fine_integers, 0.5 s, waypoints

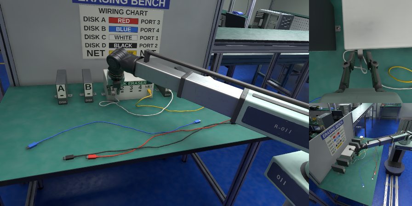R 581 -705 870, 0 -46 -89, -100 1 0, 30. Base. Camera 737 226 1364, -33 -80 -50, -94 32 10
58065,-70459,87012,19380,-19640,4799,3001,0,0,0

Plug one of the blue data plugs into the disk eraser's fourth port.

47384,-61406,89829,14477,-23279,3274,2999,1,-1,-1
